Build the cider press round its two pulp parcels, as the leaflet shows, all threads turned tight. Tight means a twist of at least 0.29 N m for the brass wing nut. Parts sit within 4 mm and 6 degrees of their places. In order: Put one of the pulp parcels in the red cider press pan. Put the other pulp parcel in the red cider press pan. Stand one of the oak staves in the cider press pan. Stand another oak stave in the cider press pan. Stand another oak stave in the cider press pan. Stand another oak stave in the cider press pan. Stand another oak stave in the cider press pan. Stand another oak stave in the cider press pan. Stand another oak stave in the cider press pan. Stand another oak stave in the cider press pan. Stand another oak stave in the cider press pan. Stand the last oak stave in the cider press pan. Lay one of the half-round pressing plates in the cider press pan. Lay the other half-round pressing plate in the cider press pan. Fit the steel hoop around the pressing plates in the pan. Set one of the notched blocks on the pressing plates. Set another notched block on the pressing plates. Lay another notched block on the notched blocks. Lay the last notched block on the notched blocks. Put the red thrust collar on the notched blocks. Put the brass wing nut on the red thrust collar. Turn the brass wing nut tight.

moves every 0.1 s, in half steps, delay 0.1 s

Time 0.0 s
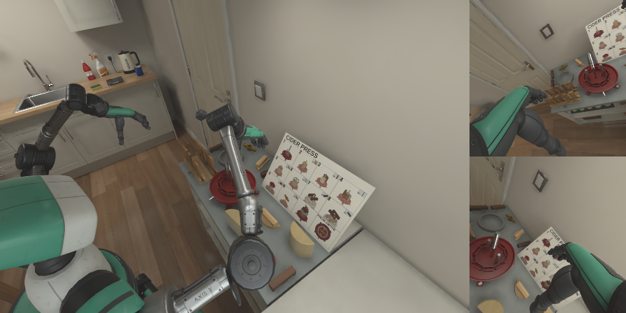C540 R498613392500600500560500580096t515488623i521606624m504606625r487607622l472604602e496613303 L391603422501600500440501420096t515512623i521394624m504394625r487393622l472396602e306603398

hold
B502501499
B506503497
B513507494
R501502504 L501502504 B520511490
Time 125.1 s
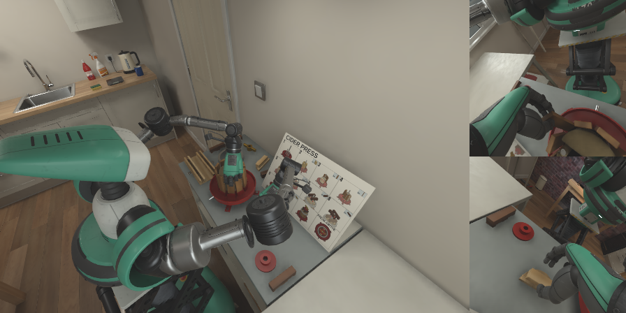C540 R517687381500600500416500445044t515518624i524576625m506576625r490540566l479538559e509612326 L476661409493598517510484598006t513464624i523443625m505443625r490457556l478458551e407605447

L497500513490500497500t502481493
L495502512490500497500
L494504513490500499500
L494502513490500499500
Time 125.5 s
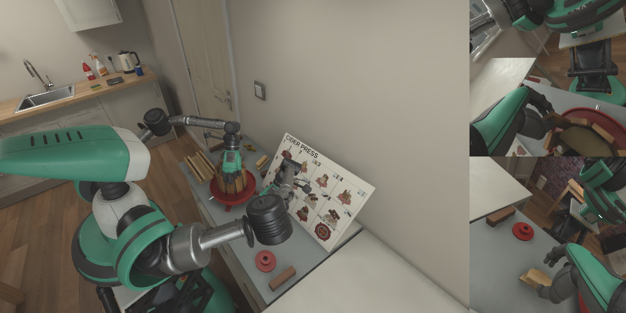C540 R517687381500600500416500445044t515518624i524576625m506576625r490540566l479538559e509612326 L475661411496599510511490599006t514464624i523443625m505443625r490457556l478458551e405608450

L495502512490500497500
L494504510493500496500
L494506508494500498500
L495506509495500496500
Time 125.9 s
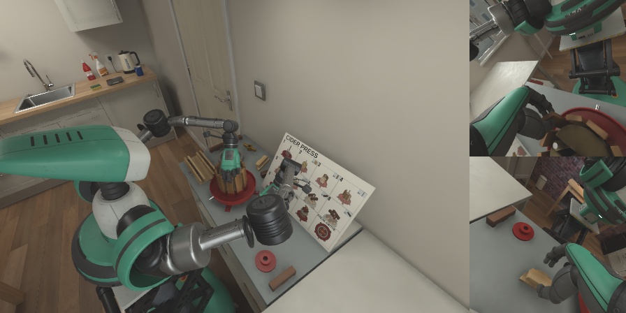C540 R517687381500600500416500445044t515518624i524576625m506576625r490540566l479538559e509612326 L474662413497600504511496599006t514464624i523443625m505444625r490457556l478458551e402611452

L495508506495502496500
L496510505
L497512503
L499512502
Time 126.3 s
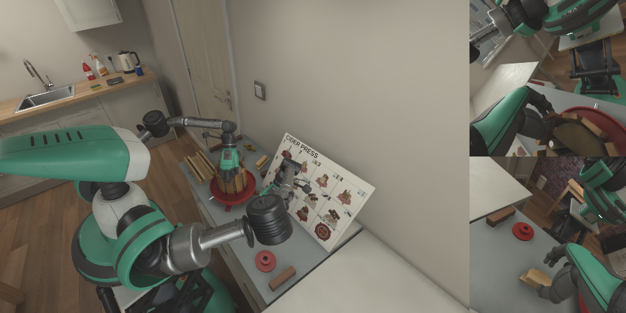C540 R517687381500600500416500445044t515518624i524576625m506576625r490540566l479539559e509612326 L473664414500600501511499599006t514464624i523443625m505444625r490457556l478458551e400612454

L500512500
L498510499
hold
hold
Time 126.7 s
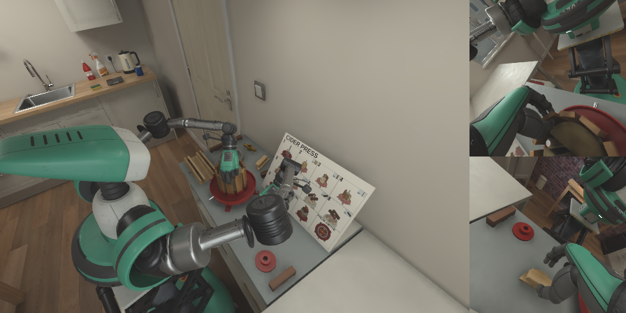C540 R517687381500600500416500445044t515518624i524576625m506576625r490540566l479538559e509612326 L473666415500600501511499599006t514464624i523443625m505444625r490457556l478458551e400614454

hold
R497520500 L500500500t501489496i499505498m500506497
R494542500502502501500t500502500i500497500m500497500 Lt500499500i500501500m500501500
R494552500t500508500i500491500m500491500 L500502500t500501500i500499500m500499500
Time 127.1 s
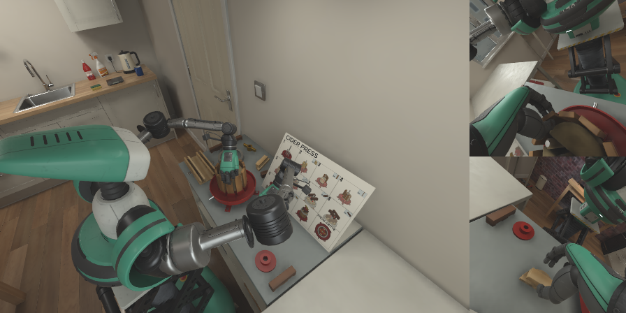C540 R517688381500600500416500445044t515518624i524576625m506576625r490540566l479538559e509612326 L473666415500600501511499599006t514464624i523443625m505444625r490457556l478458551e400614454

R498542499t500512500i500488500m500488500 Lt500501500i500498500m500498500
R500526500t500511500i500488500m500488500 Lt500501500i500498500m500498500
R500510500t500509500i500494500m500494500 L500498500t500502500i500497500m500497500
Rt500499500i500497500 L500486500t500503500
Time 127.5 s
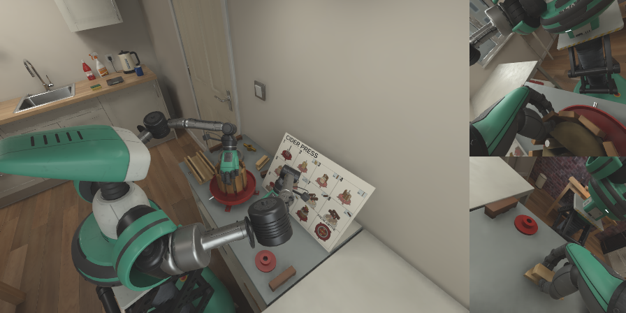C540 R516697381499600500416500446021t515528624i524565626m506564626r490540566l479539559e509616327 L473666415500600501511499599011t514467624i523441625m505441625r490457556l478458551e400614454

Rt501507498i499495498m500496498r500500499l500501499 L500474500t500502500m500497500r500501501l500501501e497484497
Rt502517494i499491497m499491496r500500497l500501498 L500468500i500499500m500497500r500501502l501503503e498478496
Rt502525491i498488496m499489495l501500497 L500472500t501500500i500499500m501498500r500502506l500502505
Rr500500497l501500497 L498484499i500499500r500501504
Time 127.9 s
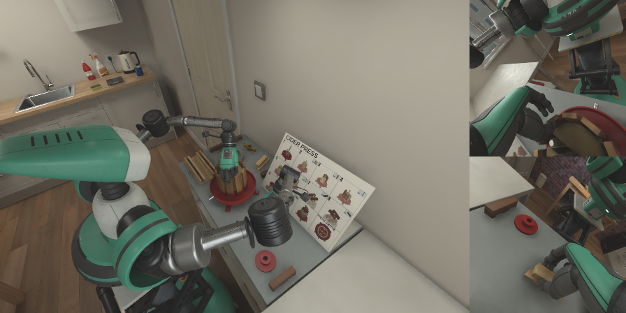C540 R516697381500600501416500446019t515529624i524563625m506563625r490540564l479539558e509616327 L473662415500600501511499599016t514469624i523439625m505438625r490458557l479461553e400611454

Rt502524491i498487496m500488495r500500497 L498492499r500503504l500500503
Rl500500498 Lr500501505
Rr500500497l500500498 Li500499500l501500502
hold
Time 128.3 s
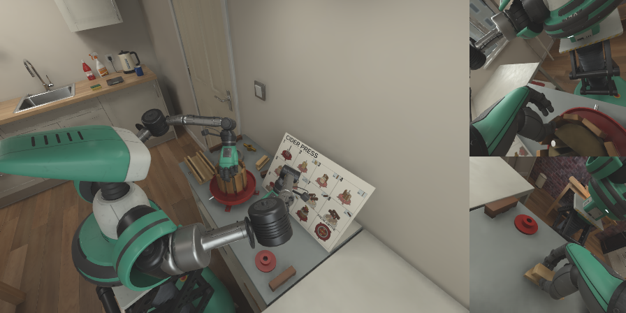C540 R516697381500600501416500446018t515530624i524563625m507563625r490540561l479539555e509617327 L473660415500600501511499599016t515469624i523438625m506437625r490460564l478461556e400610454

Rr500501497l500501498 Lr500500502l500500502
R499486502500498500500 L489490507500498500500l500500502
R499460504500496500500 L466474518500494500500
R498444514500480500500r500501498l500501499 L445458540500490500500
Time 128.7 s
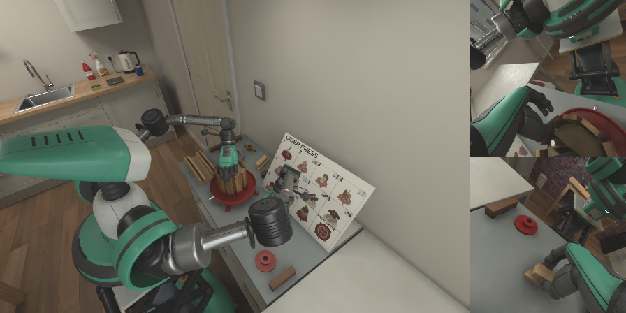C540 R516696382499600501416500445018t515530624i524563625m507563625r490541558l479540553e509616327 L472659415500600501510499599017t515469624i523437625m506437625r490460566l479461559e399610454

R495446527500454500500 L430450564500486500500e418478535
R492454540498432499500 L430454585499480502500e409484533
R494456547498424499500r500501499l500501499 L437464601497470500500e406492530
R492458549498424499500 L449478612499462502500e411504524
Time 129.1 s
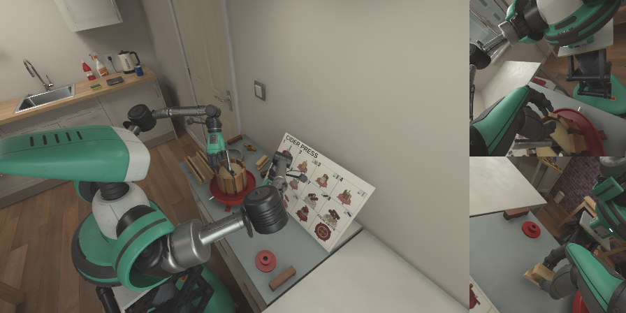C540 R516687386500600501434500425018t515530624i524563625m507563625r490541557l478541552e507612333 L460651426500600501501499600017t515469624i523437625m506437625r490460566l479461559e384607461

R491456550500424500500 L461484617500456500500e425504517
R488458551500424500500 L468494617502454501500e437508512
R489452553500424500500 L474496620500456500500e451508508
R485452555500426500500 L476500621500454500500e456508505
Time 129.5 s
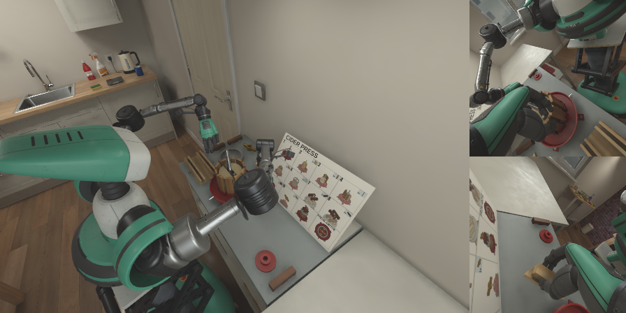C540 R514677397500600500487500401018t515530624i524563625m507563625r490542556l478542551e502607344 L451648451500600500469500595017t515469624i523437625m506437625r490460566l479461559e368608465

R482454555500424500500 L476504624500448500500e462510504
R481450560500424500500 L477496622503452500500e472506502
R478452560500424500500 L474494620503466500500e493504502
R472450563500424500500 L473490603501480498500e504502501
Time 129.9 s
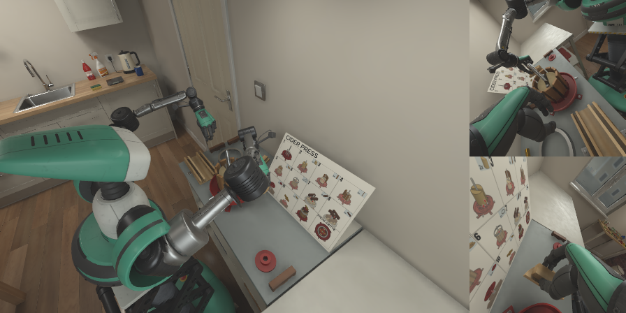C540 R510668409500600500539500408018t515530624i524563625m507563625r490542556l478542551e497601351 L446648476500600499440501580017t515469624i523437625m506437625r490460566l479461559e361610465

R470446566501424498500 L477490580500486500500
R466446571503424500500 L483490548502490501500
R462444573502426501500 L492494522
R459446573500424500500
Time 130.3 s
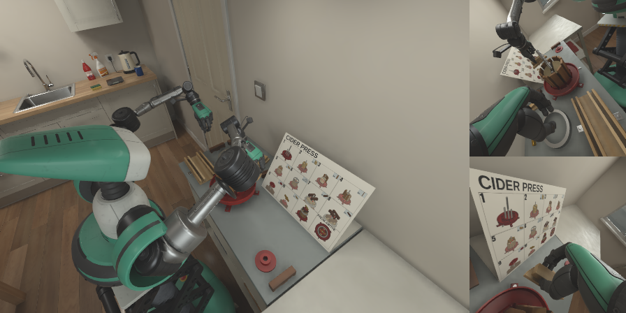C540 R504657423500600500580500440018t515530624i524563625m507563625r490542556l478542551e491595354 L441647491500600499433501574017t515469624i523437625m506437625r490460566l479461559e362610465

R457450569500424500500
R459458560500424500500
R461466551502424501500
R458474546502424501500
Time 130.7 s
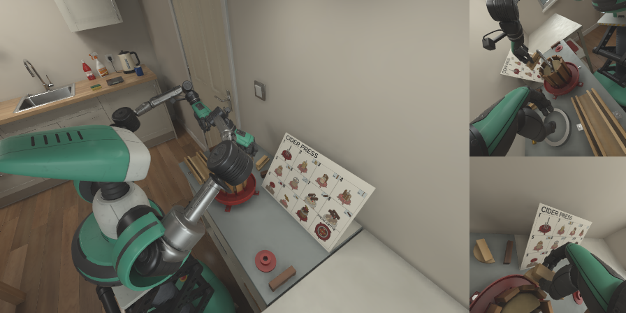C540 R495648436500600499599500488018t515530624i524563625m507563625r490542556l478542551e487591356 L441647491500600500433500574017t515469624i523437625m506437625r490460566l479461559e362610465

R447482544502424501500
R438500529502428501500e510492479
R438526505502434501500
R451542487502450501500
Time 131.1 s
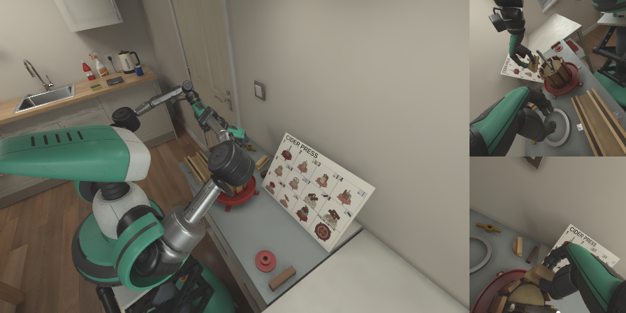C540 R485646443500600500592500538018t515530624i524563625m507563625r490542556l478542551e488589353 L441646491500600500433500574017t515469624i523437625m506437625r490460566l479461559e362610465

R467546480502474501500
R483534486
hold
hold
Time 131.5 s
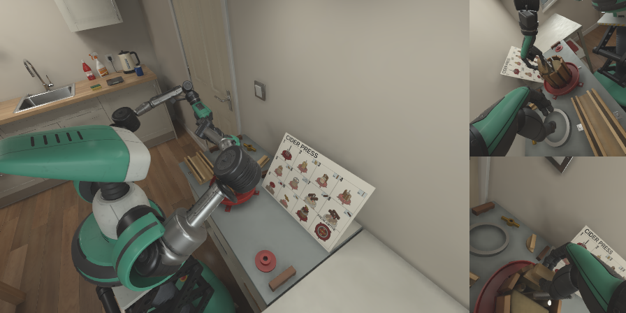C540 R479654440500600501585500553018t515530624i524563625m507563625r490542556l478542551e492591349 L442646491500600500433500574017t515469624i523437625m506437625r490460566l479461559e362610465

R500500500
hold
hold
hold
Rt503523492r499501500
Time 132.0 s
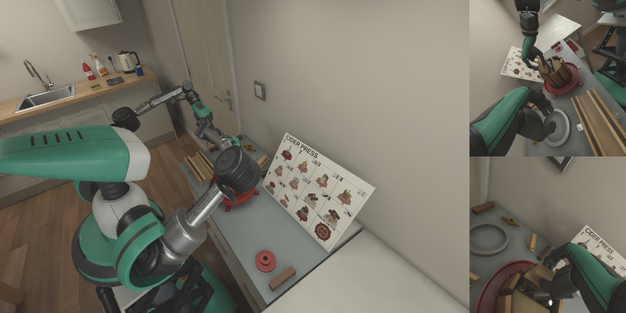C540 R479654440499600501585500553018t515530624i524563625m507563625r490542556l478542551e492591349 L441646491500600500433500574017t515469624i523437625m506437625r490460566l479461559e362610465

R498502499498500499500
R497506497497498497500
R497510497
R498510499
R500512500
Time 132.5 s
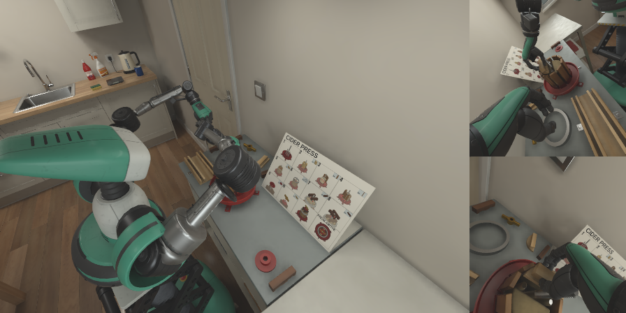C540 R478655440501600499584500554018t515530624i524563625m507563625r490543556l478542551e492591350 L441646491500600500433500574017t515469624i523437625m506437625r490460566l479461559e362610465

R500512500
R498512499
R498512499
R498512499
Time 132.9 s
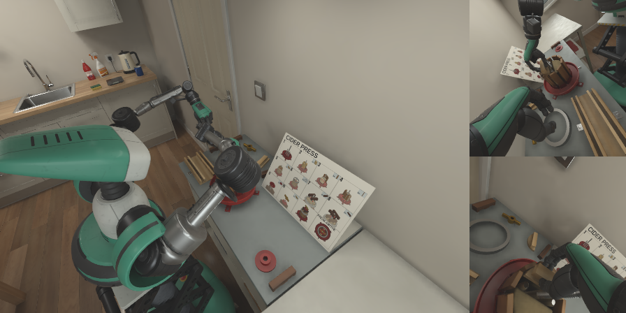C540 R478658440501600499584500554018t515530624i524563625m507563625r490543556l478542551e492592350 L441646491500600500433500574017t515469624i523437625m506437625r490460566l479461559e362610465

R498512499
R498510499
R498510499
R500508500
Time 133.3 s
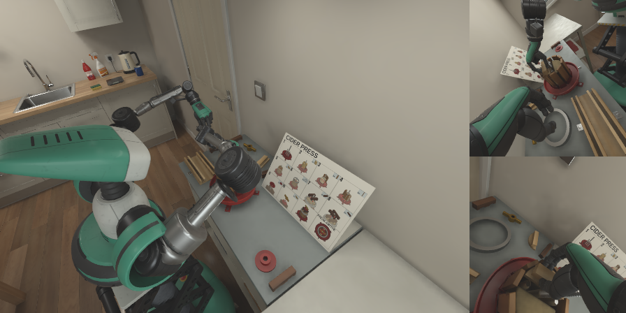C540 R478661440501600499584500554018t515530624i524563625m507563625r490543556l478542551e492593351 L441646491500600500433500574017t515469624i523437625m506437625r490460566l479461559e362610465

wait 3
R500502500t502517495i499491497m499491497
Rt501505499i500497499m500497499
Rt500499500i500501500m500501500
Rt500499500i500502500m500502500
Rt500499500i500502500m500502500
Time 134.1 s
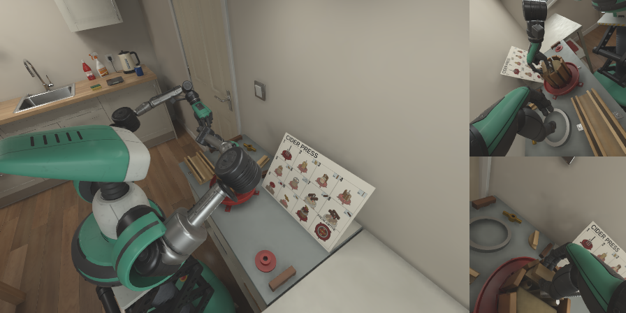C540 R478662440501600499584500554020t516528624i524564625m507563625r490543556l478542551e492593351 L441646491500600500433500574017t515469624i523437625m506437625r490460566l479461559e362610465

R500498500t500498500i500502500m500502500
R505472507t500495500i500505500m500505500r500499502l500499501
R515446513r501497503l500498504
R546432521t500498500r500498506l501497504
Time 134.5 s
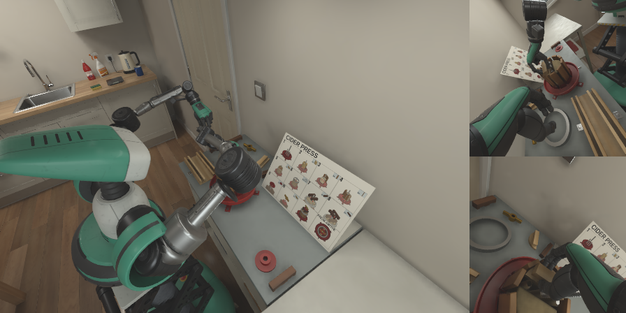C540 R478660440501600499584500554026t515525624i524567625m507567625r490543556l478542551e492593351 L441647491500600500433500574017t515469624i523437625m506437625r490460566l479461559e362610465

R575436514r500499504l501499505
R586450473r500500503
R579466423r500500502l501500503
R565482387r500500502l501499502e543492382
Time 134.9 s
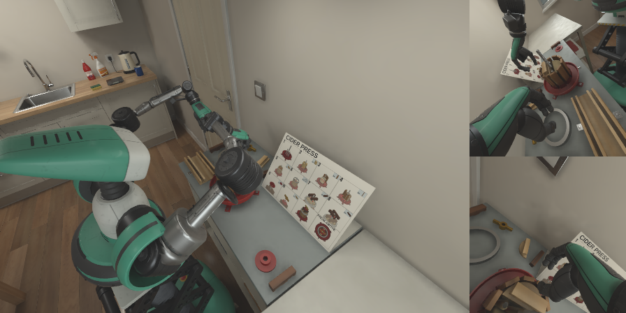C540 R490648442501600499584500554032t515523624i524570625m507570625r490540562l478539556e494592346 L441647491500600500433500574017t515469624i523437625m506437625r490460566l479461559e362610465

R554488375502500501500r500500502l500500502e537500374
R545494373r500500502e528510372
R541498375r500500502l500500501
R538500372
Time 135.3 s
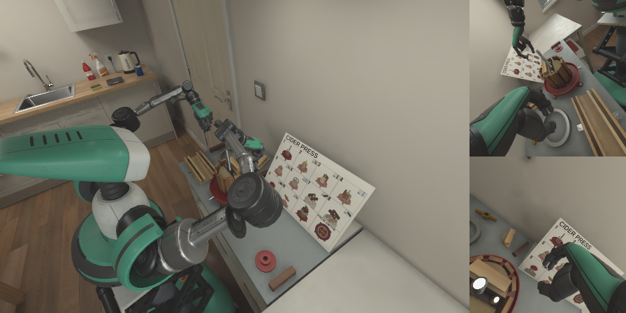C540 R502645418500600500584500554032t515523624i524570625m507570625r490540564l478539559e502592321 L441646490500600500433500574017t515469624i523437625m506437625r490460566l479461559e362610465

R535502370r500500501
R531504368
R526506375
R519506395
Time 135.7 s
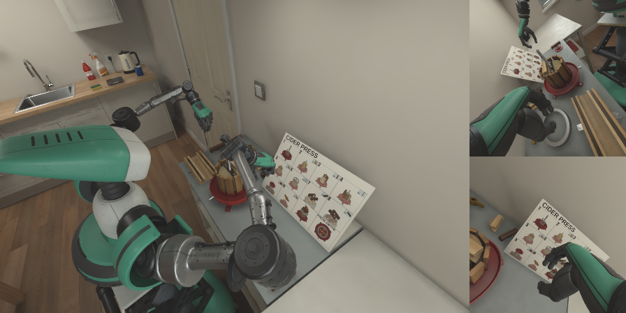C540 R510646393500600501584499554032t515523624i524570625m507570625r490540566l479539559e503601294 L441646491500600500433500574017t515469624i523437625m506437625r490460566l479461559e362610465

R514506419
R506504456
hold
R500500500499500502500
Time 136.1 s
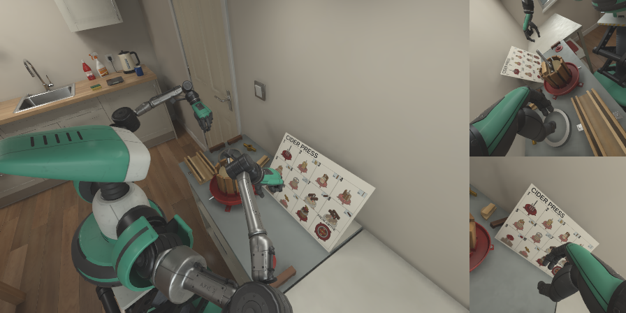C540 R513647376500600501584499554032t515523624i524570625m507570625r490540566l479539559e500613278 L441646491500600500433500574017t515469624i523437625m506437625r490460566l479461559e362610465

hold
hold
B500503496
B500511485
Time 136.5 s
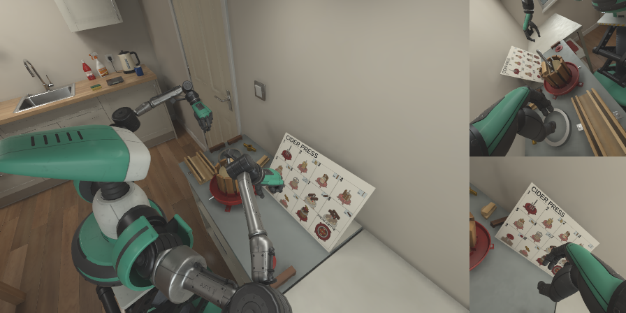C540 R513647376500600500584500554032t515523624i524570625m507570625r490540566l479539559e500613278 L441647491500600500433500574017t515469624i523437625m506437625r490460566l479461559e362610465

B501524468
B502537451
B504547438
B505554429
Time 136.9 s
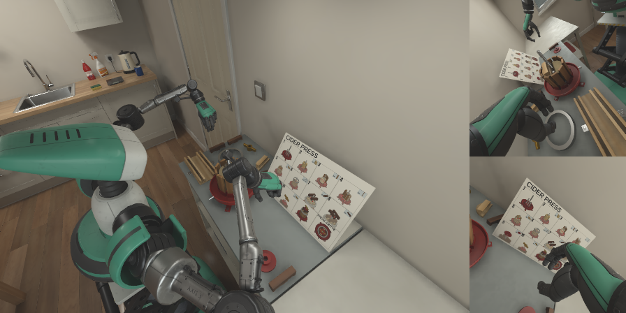C540 R510647372499600500588500547032t515523624i524570625m507570625r490540566l479539559e489613276 L448646491500600500439500579017t515469624i523437625m506437625r490460566l479461559e366610473

B505557425
B505555426
B504550432
B504543442
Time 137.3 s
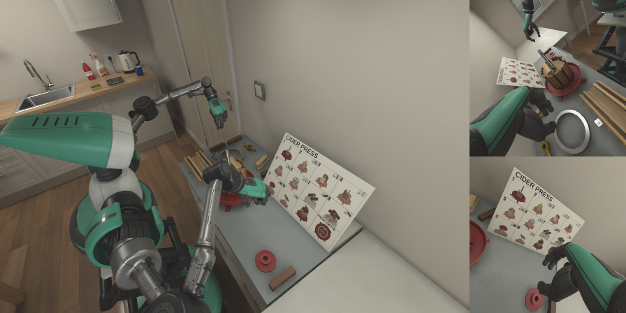C540 R499647366500600500596500528032t515523624i524570625m507570625r490540566l479539559e460613275 L462647496500600500456500590017t515469624i523437625m506437625r490460566l479461559e379610493

B502533456
B501520473
hold
hold
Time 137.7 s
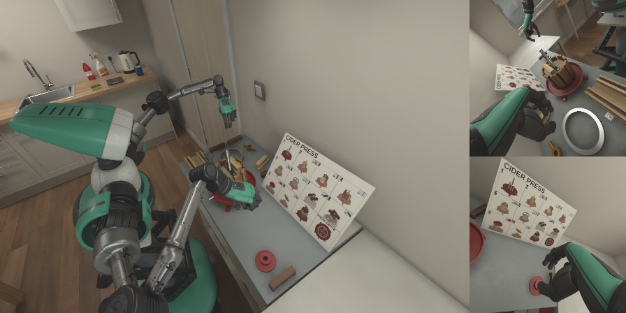C540 R492647363500600500599500516032t515523624i524570625m507570625r490540566l479539559e441613277 L472647497500600500468500595017t515469624i523437625m506437625r490460566l479461559e389610504

hold
hold
hold
hold
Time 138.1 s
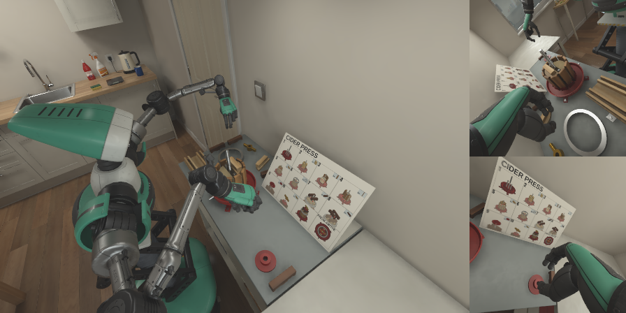C540 R492647361500600500599500515032t515523624i524570625m507570625r490540566l479539559e441613277 L473646495500600500468500595017t515469624i523437625m506437625r490460566l479461559e389610504

hold
hold
R509522476502516501500t500498500i500502500m499502500 L517518486500492500500t500502500i500498500m500497500
R520546456502534501500t500494500i500506500m499506500 L537540474500484500500t500508500i500492500m500492500
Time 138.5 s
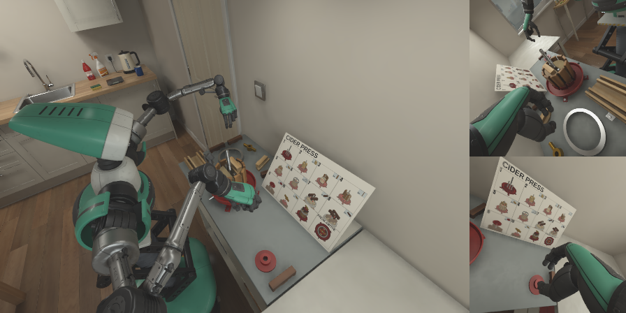C540 R492647362500600500599500516032t515523624i524570625m507570625r490540566l479539559e441613277 L472646496500600500468500595017t515469624i523437625m506437625r490460566l479461559e389610504

R530570436502548499500 L556564461500478500500t500509500i500491500m500491500
R537578426502556499500 L569572452501474498500m500493500
R537584419505564497500m500502500 L574580449501468498500t500504500e534518485
R536582421505570497500 L575580447501462498500e539516483
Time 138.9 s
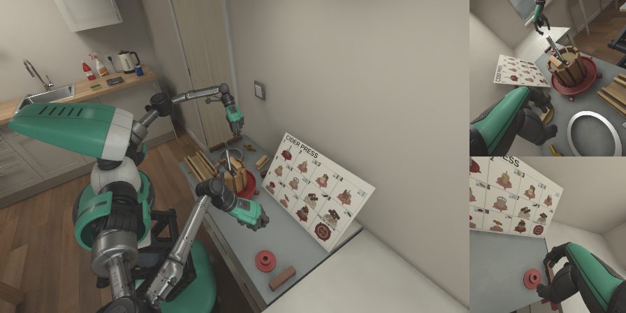C540 R497656353500600502600500492042t515518624i524575625m506575625r490540566l479539559e438619274 L480655490499600500458500591032t515476624i524429625m506430625r490460566l479461559e394613503

R534580423503574497500 L572580449501460498500e537516480
R535578425503574497500 L572580449501460498500e543520475
R536580423503568497500 L573578451501464498500e550520467
R536582423501560496500 L571576451501470498500
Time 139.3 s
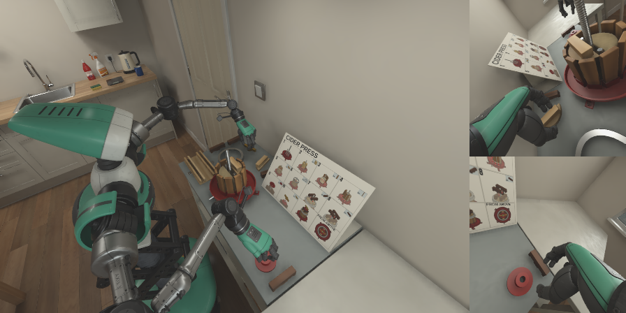C540 R505675336503600505581500441044t515517624i524576625m506576625r490540566l479539559e439622274 L497673479499600500434500575036t515479624i524428625m506428625r490460566l479461559e402617498

R531570432501548496500e510516509 L558562459501478498500
R524552449501536498500e510514507 L543546469501482498500
R513526472501520498500 L521524486
hold
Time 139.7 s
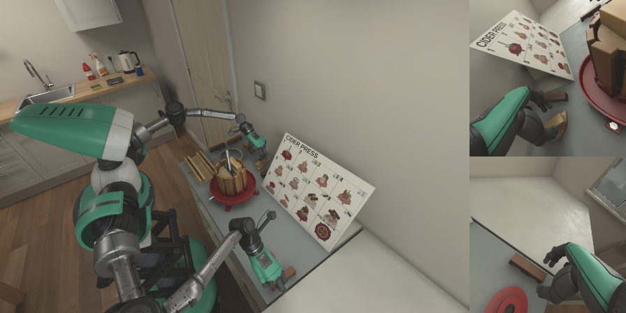C540 R512689322507600505556501417044t515517624i524576625m506577625r490540566l479539559e441624276 L509686471499600500422500563036t515479624i524428625m506428625r490460566l479461559e411622491

hold
R498498501 L500498500
hold
hold
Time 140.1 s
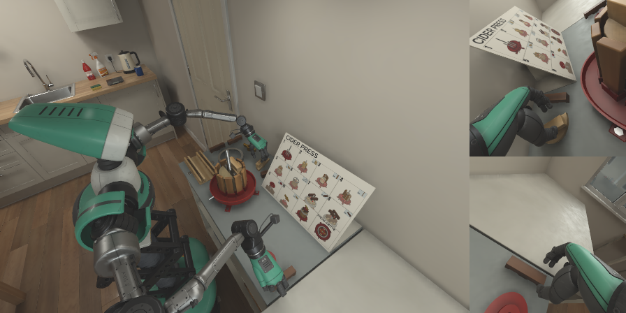C540 R512690321508600505553500415044t515517624i524576625m506577625r490540566l479539559e441625276 L510687470500600500421500562036t515479624i524428625m506428625r490460566l479461559e412622491

R500500500500502500500
hold
hold
hold
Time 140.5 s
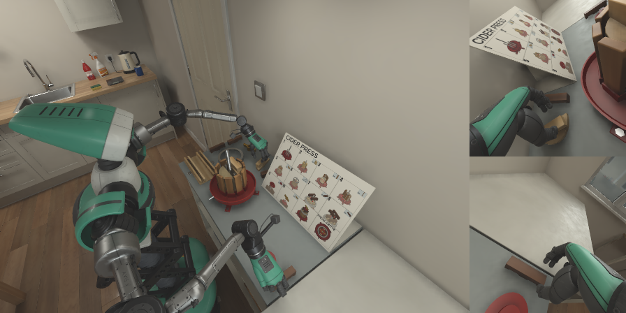C540 R512690321508600505552500415044t515517624i524576625m506577625r490540566l479539559e441624276 L510687470500600500421500562036t515479624i524428625m506428625r490460566l479461559e412622491

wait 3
R499498502
hold
hold
R500500500
hold
L499512502
L499534504501500498500
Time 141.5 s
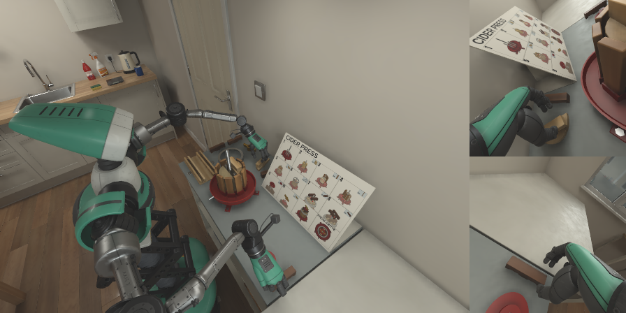C540 R512690321508600505552500415044t515517624i524576625m506577625r490540566l479539559e442624276 L510687470500600500421500562036t515479624i524428625m506428625r490460566l479461559e412622491

L498548506t500494500i500504500m500506500
L499548504t500489500i500510500m500512500
L499534502t500489500i500511500
L500520500t501496499i500501500m500502499r500500499
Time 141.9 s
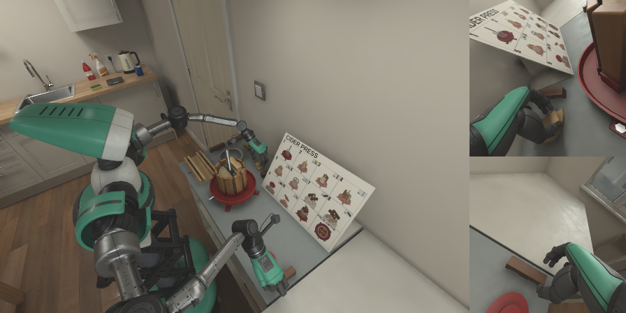C540 R512690321508600505552500415044t515517624i524576625m506577625r490540566l479539559e442624276 L510696471500600500421500562023t515472624i524434625m506435626r490460566l479461559e412626491

Lt501490497i499501499m500503497r500499498l500500498
Lt502480493i499505497m499507495r500500497
Lt503477492i499510497m499510496r500500497l501500497
Lt502479493r500500497
